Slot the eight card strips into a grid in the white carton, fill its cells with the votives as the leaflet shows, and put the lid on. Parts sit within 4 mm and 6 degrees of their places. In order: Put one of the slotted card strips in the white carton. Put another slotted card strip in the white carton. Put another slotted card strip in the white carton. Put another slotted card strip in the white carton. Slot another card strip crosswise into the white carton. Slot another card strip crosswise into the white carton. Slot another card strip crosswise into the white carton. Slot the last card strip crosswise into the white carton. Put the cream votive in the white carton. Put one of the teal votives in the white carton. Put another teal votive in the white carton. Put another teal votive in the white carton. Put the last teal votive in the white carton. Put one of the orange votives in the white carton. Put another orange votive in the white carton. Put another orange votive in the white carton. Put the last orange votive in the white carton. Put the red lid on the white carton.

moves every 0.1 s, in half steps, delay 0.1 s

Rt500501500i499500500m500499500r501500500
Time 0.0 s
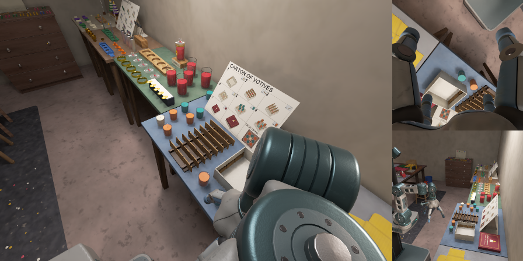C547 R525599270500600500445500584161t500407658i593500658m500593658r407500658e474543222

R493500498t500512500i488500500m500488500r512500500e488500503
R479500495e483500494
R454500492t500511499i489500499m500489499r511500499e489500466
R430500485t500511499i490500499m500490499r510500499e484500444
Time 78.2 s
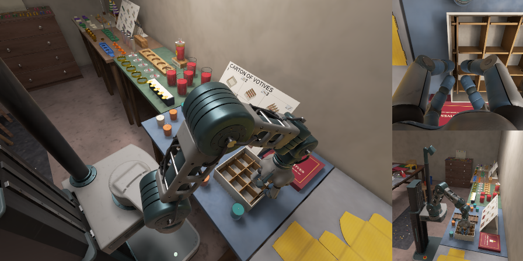C547 R571650323502600500510500599023t500479658i521500657m500521657r480500657e511549303

R497476508500494500500
R488470524500486500500
R480474542500474500500
R477486556500466500500e489500511
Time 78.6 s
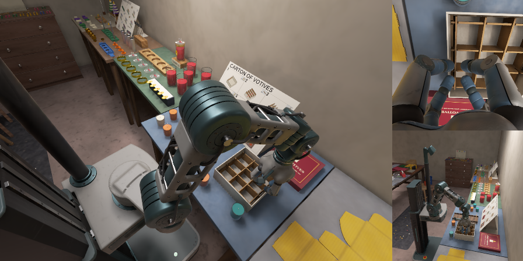C547 R570646325502600500505500600024t500478658i521500657m500522657r479500657e509548303

R473494562498462501500
R473500562498462501500
R472500565500462500500
R472500565500462500500
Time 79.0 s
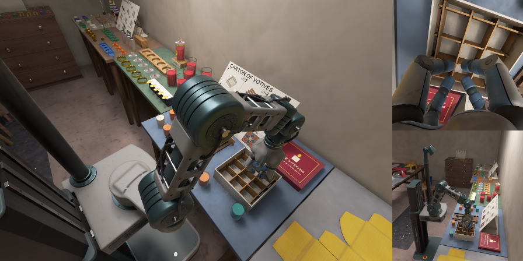C547 R565644338502600499479501598025t500478658i521500657m500522657r479500657e507547307

R473498562501462502500
R472500565501460502500
R472500565500460500500
R471500563500462500500
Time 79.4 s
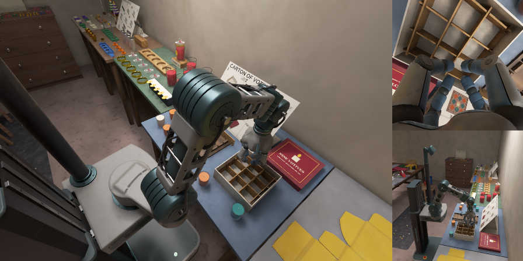C547 R559644352501600500452501588025t500478658i521500657m500522657r479500657e507547312

R472500565500462500500
R474500564500462500500
R471500563500462500500
R471500563501462502500
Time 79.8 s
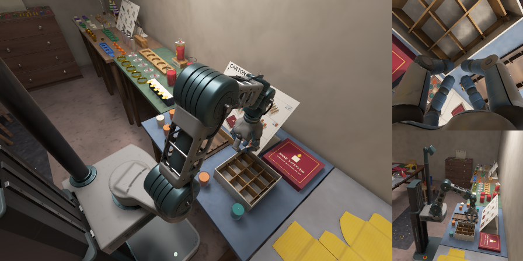C547 R554644366502600500429501571025t500478658i521500657m500522657r479500657e507548319

R473500562501460502500
R473500562500460500500
R472500565500462500500
R472500565500462500500
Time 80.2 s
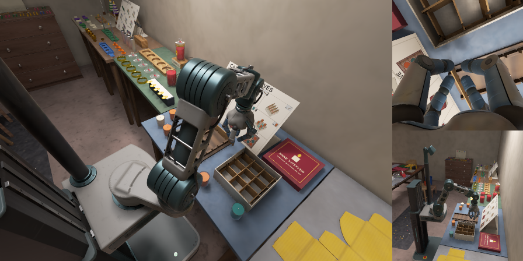C547 R548644379501600500412501547025t500478658i521500657m500522657r479500657e508549327

R472502565500462500500
R470506566500466500500
R471512567501472502500
R476514554501484502500e503518535
